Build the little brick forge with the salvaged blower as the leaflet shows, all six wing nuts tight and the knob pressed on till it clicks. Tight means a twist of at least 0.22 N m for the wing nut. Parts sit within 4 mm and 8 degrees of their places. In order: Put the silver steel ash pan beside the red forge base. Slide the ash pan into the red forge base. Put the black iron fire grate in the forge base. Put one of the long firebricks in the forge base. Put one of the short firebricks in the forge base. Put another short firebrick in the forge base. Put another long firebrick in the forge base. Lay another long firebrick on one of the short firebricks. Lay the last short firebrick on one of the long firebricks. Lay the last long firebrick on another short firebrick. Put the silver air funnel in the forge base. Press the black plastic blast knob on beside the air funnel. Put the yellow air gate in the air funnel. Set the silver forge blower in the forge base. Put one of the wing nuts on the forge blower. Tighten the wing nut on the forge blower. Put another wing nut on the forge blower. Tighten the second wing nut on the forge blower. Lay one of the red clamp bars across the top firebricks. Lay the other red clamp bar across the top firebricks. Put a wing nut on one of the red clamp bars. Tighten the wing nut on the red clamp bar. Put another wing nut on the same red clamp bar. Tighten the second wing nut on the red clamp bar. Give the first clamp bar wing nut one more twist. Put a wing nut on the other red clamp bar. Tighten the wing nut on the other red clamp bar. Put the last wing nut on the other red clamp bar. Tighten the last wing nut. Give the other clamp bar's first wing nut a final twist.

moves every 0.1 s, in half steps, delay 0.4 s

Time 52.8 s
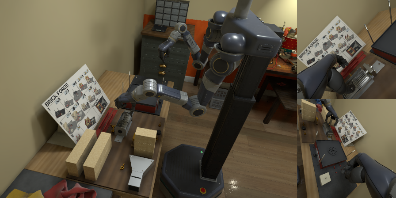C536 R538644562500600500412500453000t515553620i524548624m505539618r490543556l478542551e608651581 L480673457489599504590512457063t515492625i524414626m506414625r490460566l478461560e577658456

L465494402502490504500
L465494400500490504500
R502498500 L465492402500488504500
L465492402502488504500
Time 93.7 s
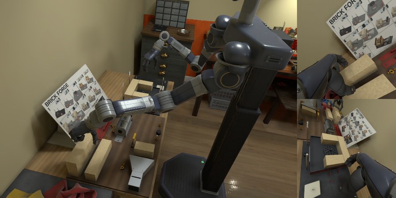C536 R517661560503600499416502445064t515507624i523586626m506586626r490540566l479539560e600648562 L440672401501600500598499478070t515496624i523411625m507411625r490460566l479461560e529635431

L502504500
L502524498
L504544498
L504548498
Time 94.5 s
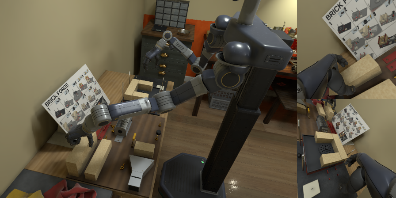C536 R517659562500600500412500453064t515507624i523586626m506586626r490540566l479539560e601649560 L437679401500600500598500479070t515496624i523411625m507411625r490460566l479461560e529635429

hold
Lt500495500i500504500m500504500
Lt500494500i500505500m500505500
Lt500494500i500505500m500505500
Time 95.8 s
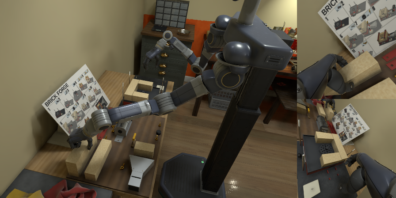C536 R518659562500600500412500453064t515507624i523586626m506586626r490540566l479539560e601649560 L437683401500600500598500479049t515485624i523421625m506421625r490460566l479461560e530636429

Lt505454483i498524494m499523492l501500497
Lm499523492r500500497l501500497
Lt505454481i498525493m499525491r500500497l501499497
hold
Lr500500497l500500498
Lr500500497l500500498
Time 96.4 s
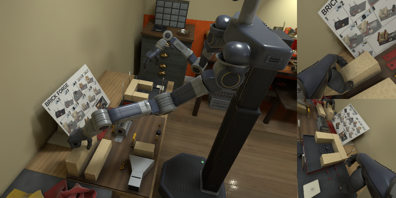C536 R518659562500600500412500453064t515507624i523586626m506586626r490540566l479539560e601649560 L437683401500600500598500479043t515482624i524424625m506423625r490460563l479461557e530636429

hold
hold
Lr500499498l500499499
hold
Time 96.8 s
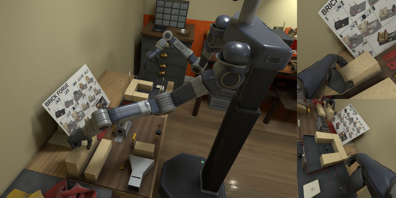C536 R518659562500600500412500453064t515507624i523586626m506586626r490540566l479539560e601649560 L437683401500600500598500479043t515481624i524424625m506424625r490460560l479460554e530636428

hold
L513478515r499499499l500499499
L528458534
L546458557
L561470576r500498499e554530553
L566478584e561532550
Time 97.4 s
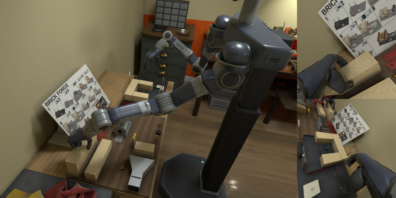C536 R518659562500600500412500453064t515507624i523586626m506586626r490540566l479539560e601649560 L437683401500600500598500479043t515481624i524424625m506424625r491459557l479459552e529636428

L566480584e565532540
L566482582e566528530
L566482582e566526524
L566480582e565524516
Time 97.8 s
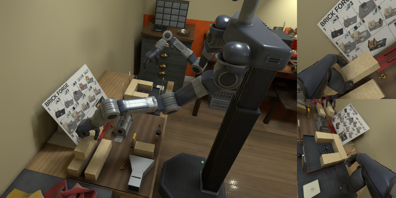C536 R518659562500600500412500453064t515507624i523586626m506586626r490540566l479539560e601649560 L446676412500600500598500479043t515482624i524424625m506424625r490458556l478459551e538642438

L566480584e563520510
L564480584e559516506
L566482584e554516502
L566482582e550514499
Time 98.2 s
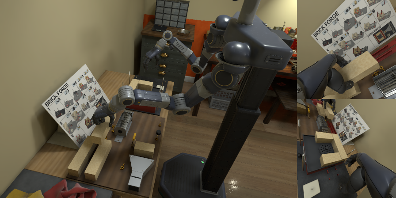C536 R518659562500600500412500453064t515507624i523586626m506586626r490540566l479539560e601649560 L460673431499600500598501479043t515482624i524424625m506424625r490457556l478459551e554649445

L566482582e544510497
L564482582e538506499
L564482582e532504502
L566480582e528502504
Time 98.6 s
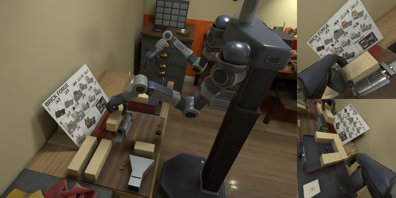C536 R518659562500600500412500453064t515507624i523586626m506586626r490540566l479539560e601649560 L474669450499600500598501479043t515482624i524424625m506424625r490457556l478459551e568653445

L566480582e525498508
L564482582e521496515
L564482582e519494521
L565480580e520492525
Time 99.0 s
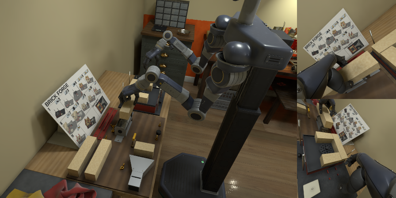C536 R518659562500600500412500453064t515507624i523586626m506586626r490540566l479539560e601649560 L488666468499600500598501480043t515482624i524424625m506424625r490457556l478459551e577655444

L565480580e518488527
L566480582e518484531
L566482582e518482535
L563488580e518482533
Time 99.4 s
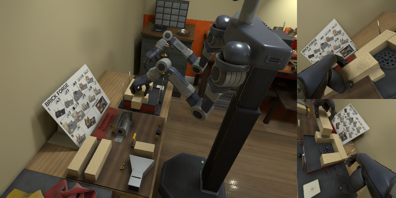C536 R518659562500600500412500453064t515507624i523586626m506586626r490540566l479539560e601649560 L502662487500600500598500480043t515482624i524424625m506424625r490457556l478459551e582655446

L559498574e518484529
L541522549
L519542521
L504532502
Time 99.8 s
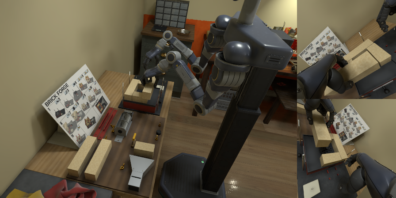C536 R518659562500600500412500453064t515507624i523586626m506586626r490540566l479539560e601649560 L516659506500600500598500479043t515482624i524424625m506424625r490457556l478459551e586652453

hold
L502498498
hold
hold
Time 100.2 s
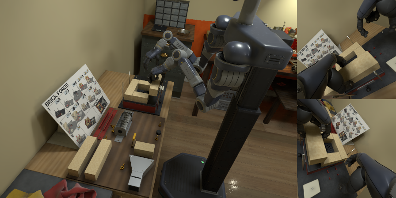C536 R518659562500600500412500453064t515507624i523586626m506586626r490540566l479539560e601649560 L525664518500600499598500480043t515482624i524424625m506424625r490457556l478459551e589651455

L504496498502500498500
L504500498
L502518498502500498500
L502540498
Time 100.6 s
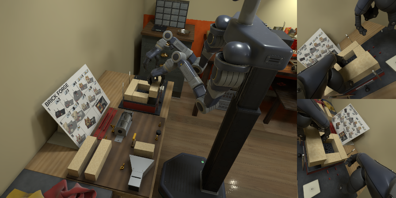C536 R518659562500600500412500453064t515507624i523586626m506586626r490540566l479539560e601649560 L525665518500600500598500479043t515482624i524424625m506424625r490457556l478459551e589651454

L502550496
L500548498
L494530498
L490512499
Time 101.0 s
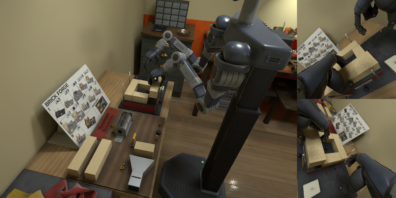C536 R518659562500600500412500453064t515507624i523586626m506586626r490540566l479539560e601649560 L526667518501600501598499479043t515482624i524424625m506424625r490457556l478459551e589651453

L492502501
L498502500i497526493m499524492
L502504498
L502508496
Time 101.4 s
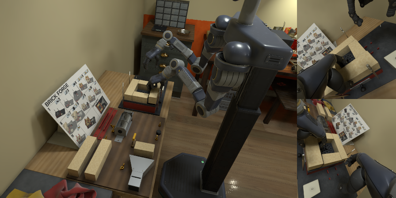C536 R518659562500600500412500453064t515507624i523586626m506586626r490540566l479539560e601649560 L525678518502600501598498479043t515482624i524424625m506424625r490457556l478459551e589654449

L502508498
L502508498
hold
hold
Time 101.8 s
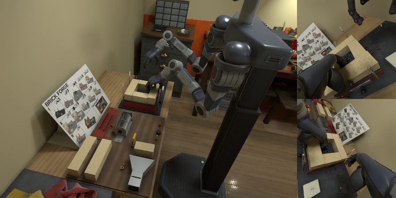C536 R518659562500600500412500453064t515507624i523586626m506586626r490540566l479539560e601649560 L524679518502600501598498479043t515482624i524424625m506424625r490457556l478459551e588654449

L502500498t504464488i498520495m500518494
Lt501487498i499507499m500506499
Lt500501500i500499500m500499500
Lt500502500i500498500m500498500
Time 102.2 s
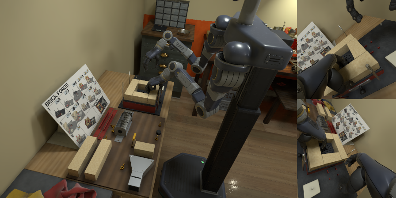C536 R518659562500600500412500453064t515507624i523586626m506586626r490540566l479539560e601649560 L524681518501600501598499479043t515482624i524424625m506424625r490457556l478459551e588654448

Lt500502500i500497500m500497500
Lt500503500i500496500m500496500
Lt500512499i500488500m500489500r500502504l500500503
Lt500509500i500491500m500492500r500501504l500501503
Lt500505500i500496500m500496500r500502507l501502506
L502500498i500502500l500501503
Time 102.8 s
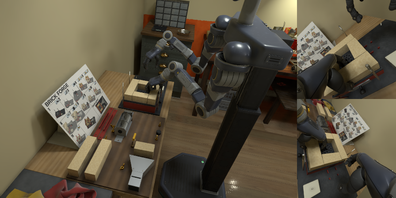C536 R518659562500600500412500453064t515507624i523586626m506586626r490540566l479539560e601649560 L524681518502600501598499479049t515485624i523421625m506421625r490457556l478459551e588654448

Lm500501500r500500504l500500503
Lt500499500r500500502l500500502
Lr500500502
hold
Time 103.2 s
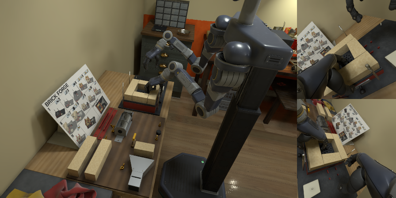C536 R518659562500600500412500453064t515507624i523586626m506586626r490540566l479539560e601649560 L524681518502600501598499479067t515494624i524412625m506412625r490459560l478460555e588654448

Lr500500502l500500501
hold
hold
L502498496l501501501
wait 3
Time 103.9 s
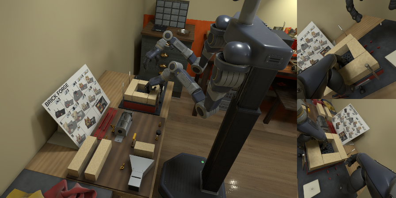C536 R518659562500600500412500453064t515507624i523586626m506586626r490540566l479539560e601649560 L524682518502600501598499479065t515493624i523414625m506413625r490459566l478460559e588654448

L502464496
L500428496
L497406490500500502500e503480538
L490402477e501480538
L477426449500500502500e493492515
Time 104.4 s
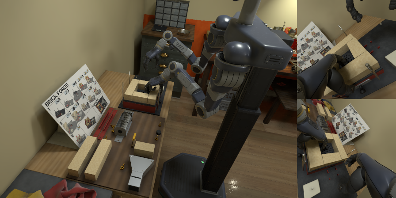C536 R518659562500600500412500453064t515507624i523586626m506586626r490540566l479539560e601649560 L524681518502600501598499479065t515493624i523414625m506413625r490459566l479461560e588654448

L459458423500500504500e487508487
R500498496 L452490407500500504500
L449514403500500504500
L449522403500500506500
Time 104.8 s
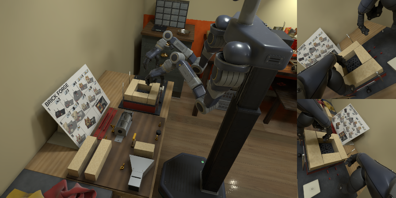C536 R518659562500600500412500453064t515507624i523586626m506586626r490540566l479539560e601649560 L523663516501600501598500479064t515493624i523414625m506413625r490459566l479461560e588651454

L450524405500500506500
L452524405500500506500
L452524405502500504500
L450524405502500504500
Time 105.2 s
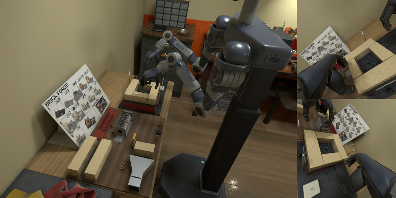C536 R517659562500600500412500453064t515507624i523586626m506586626r490540566l479539560e601649560 L512659497498600502598502479064t515493624i523414625m506413625r490459566l479461560e586654447

L450524405500500506500
L450524405500500506500
L450522405500500506500
L452524405500500506500e498500496
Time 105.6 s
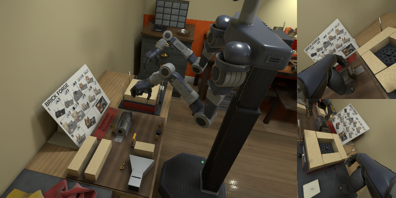C536 R518659562500600500412500453064t515507624i523586626m506586626r490540566l479539560e601649560 L501665477494600502598506479064t515493624i523414625m506413625r490459566l479461560e584659435

L452524405502500506500
L450524405502500506500
L449524403500498506500
L452524405500500506500
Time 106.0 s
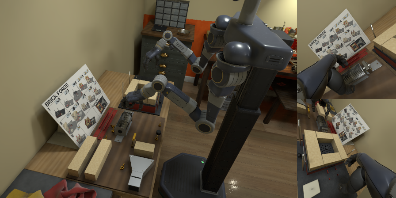C536 R518659562500600500412500453064t515507624i523586626m506586626r490540566l479539560e601649560 L489670456491600503597510479064t515493624i523414625m506413625r490459566l479461560e584660428

L452522405500500506500
L450522405500500506500
L450522407500500506500
L452524407500500506500e422478509
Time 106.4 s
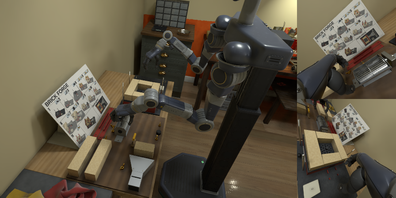C536 R518659562500600500412500453064t515507624i523586626m506586626r490540566l479539560e601649560 L478676435487599504597514479064t515493624i523414625m506413625r490459566l479461560e580659431

L454522409498500506500e422474497
L461518422498500506500e433478486
L470514440
L486508467
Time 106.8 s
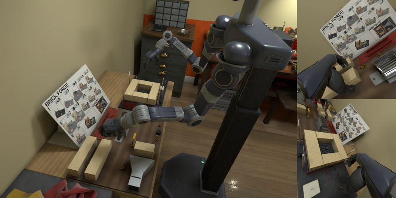C536 R518659562500600500412500453064t515507624i523586626m506586626r490540566l479539560e601649560 L466681415483598505596517479064t515493624i523414625m506413625r490459566l479461560e566656435

L497500490
hold
hold
hold
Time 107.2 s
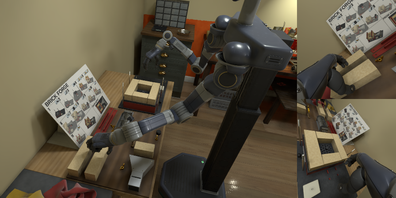C536 R517659562500600500412500453064t515507624i523586626m506586626r490540566l479539560e601649560 L457686398480598505596520479064t515493624i523414625m506413625r490459566l479461560e551652433

hold
L502500500
hold
L502500500
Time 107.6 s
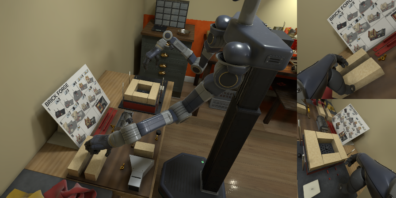C536 R518659562500600500412500453064t515507624i523586626m506586626r490540566l479539560e601649560 L456686396480598505595521479064t515493624i523414625m506413625r490459566l479461560e550651432

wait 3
L504520500
L504542500500498502500
L504544500
L504532500
L502516498
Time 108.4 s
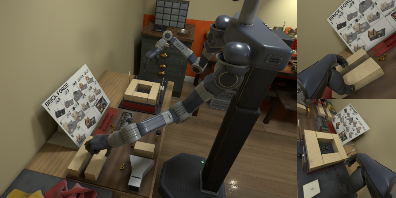C536 R518659562500600500412500453064t515507624i523586626m506586626r490540566l479539560e601649560 L456686397480598505595521479064t515493624i523414625m506413625r490459566l479461560e550651432

L502506498
hold
hold
L502498500
